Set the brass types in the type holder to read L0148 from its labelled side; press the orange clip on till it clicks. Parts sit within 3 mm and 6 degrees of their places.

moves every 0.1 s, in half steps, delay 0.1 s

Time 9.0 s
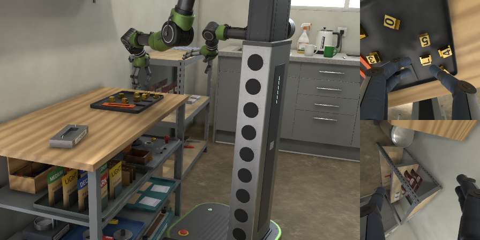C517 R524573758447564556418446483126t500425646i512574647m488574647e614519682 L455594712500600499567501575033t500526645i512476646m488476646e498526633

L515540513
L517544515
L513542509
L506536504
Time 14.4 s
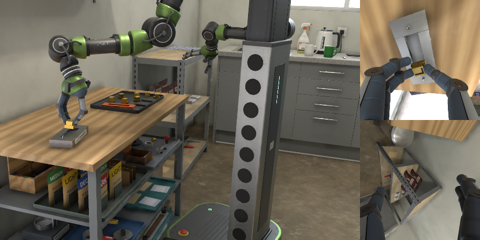C517 R523572757447564556417446483126t500425646i512574647m488574647e614519682 L411595554488599501590512458018t500515646i512476646m488483645e480522594

L499498488
hold
hold
L502498500498500500500
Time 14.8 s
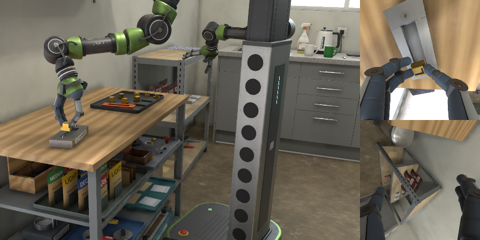C517 R524573758447564556417446483126t500425646i512574647m488574647e614519682 L409595550489599502589511456018t500515646i512476646m488483645e477520592

hold
hold
L502506502498502502500
L500514500498502504500
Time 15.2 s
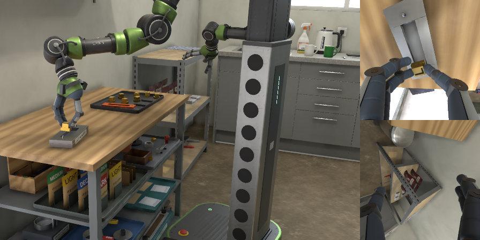C517 R524573758447564556417446483126t500425646i512574647m488574647e614519682 L409596550489599501589510455018t500515646i512476646m488483645e477520592

L502518500
L502516498
L502512498
L502510500
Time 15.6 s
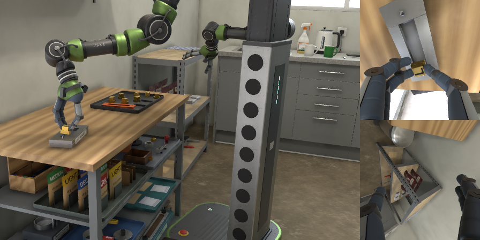C517 R524573758447564556417446483126t500425646i512574647m488574647e614519682 L409598550488599500588511455018t500515646i512476646m488483645e477520592

L502506500
hold
L506500502
hold
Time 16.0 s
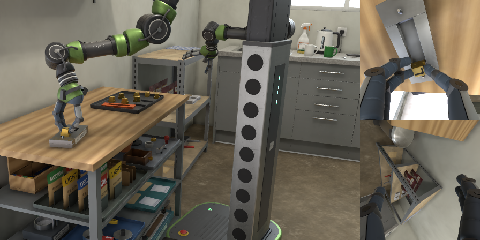C517 R524573758447564556417446483126t500425646i512574647m488574647e614519682 L409600549487599500588511455018t500515646i512476646m488483645e476520592

L504502502500500494500
L498504500499500488500
L494508498499500484500
L494510496499500484500
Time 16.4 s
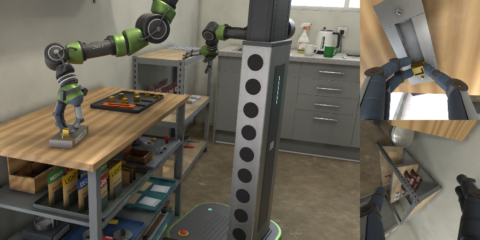C517 R524573758447564556418446483126t500425646i512574647m488574647e614519682 L409601549490600500589509455018t500515646i512476646m488483645e475519591

L496508494499500488500
L499504492
hold
hold
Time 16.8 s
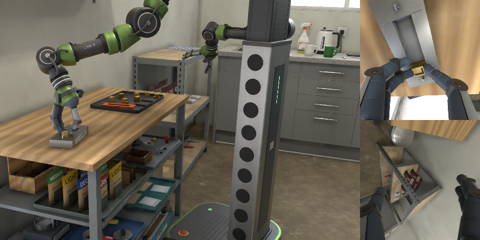C517 R524573758447564556417446483126t500425646i512574647m488574647e614519682 L408603549498600500589502455018t500515646i512476646m488483645e467514589

hold
hold
hold
Lt500495498m500507497
L502498500t500498499m500502499
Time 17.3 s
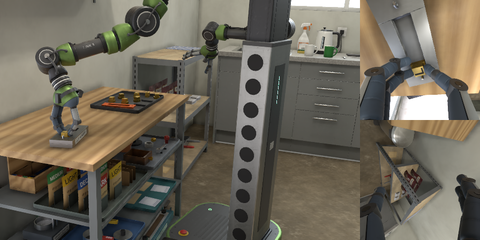C517 R524573758447564556417446483126t500425646i512574647m488574647e614519682 L409603548498600500589501455018t500515646i512476646m488483645e467514588

L502488500t500501500i500499500m500499500
L502478502t500502500i500497500m500498500
L505466514500498502500t500503500i500496500m500497500
L508460530498496504500t500504500i500495500m500496500
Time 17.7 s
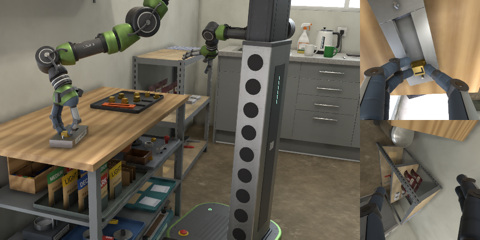C517 R524573758447564556417446483126t500425646i512574647m488574647e614519682 L408602548498600500589502455021t500516646i512475647m488481646e468514589

L512468557499494508500t500509500m500496501
L515480585497490512500i500501500
L519490615497486518500i500503500m500498501
L522496635500484526500i500505500
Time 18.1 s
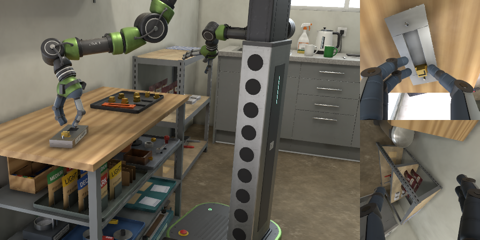C517 R524573758447564556417446483126t500425646i512574647m488574647e614519682 L409596556494600498590505458033t500524646i512471647m488477646e475520594

L525498647504484528500i500503500m500499500
L527500651508484530500m500499500
L526500653512484527500
L525500651516484525500
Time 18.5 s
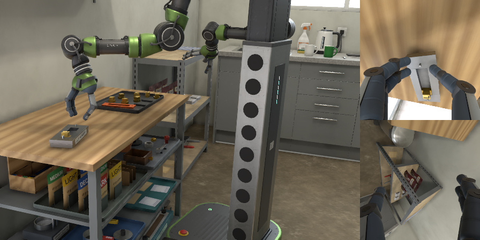C517 R524573758447564556417446483126t500425646i512574647m488574647e614519682 L413596580479598498592519466033t500526646i512475647m488476647e492527605

L523500651519484519500
L523500651523484513500
L521502651524484506500
L521502651526486500500
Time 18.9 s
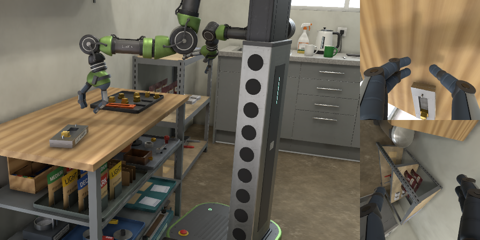C517 R524573758447564556418446483126t500425646i512574647m488574647e614519682 L416596606467594504592533478033t500526646i512475647m488476647e504530610

L519500651526486494500
L519500651523486489500
L519500651521484485500
L519500651519484483500
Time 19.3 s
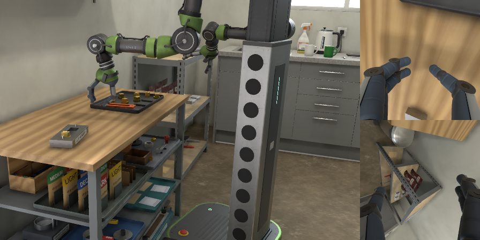C517 R524573758447564556418446483126t500425646i512574647m488574647e614519682 L420596632468594513594533490033t500526646i512475647m488476647e506530612

L518500653513484477500
L518500653506484474500
L516498655500482470500
L518500655498482472500
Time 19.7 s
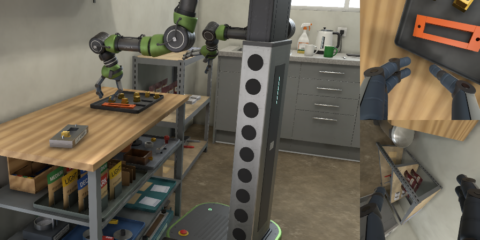C517 R524573758447564556418446483126t500425646i512574647m488574647e614519682 L423597657478596517597522502033t500526646i512475647m488476647e498529617

L518498655497482478500
L520498655497482484500
L520498653499480490500
L519500647502480496500
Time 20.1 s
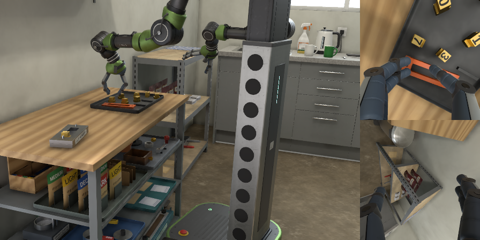C517 R524573758447564556417446483126t500425646i512574647m488574647e614519682 L426597684490599513599509512033t500526646i512475647m488476647e487524629

L518504629504484500500
L517508605504486500500
L511510573504490500500
L507510546
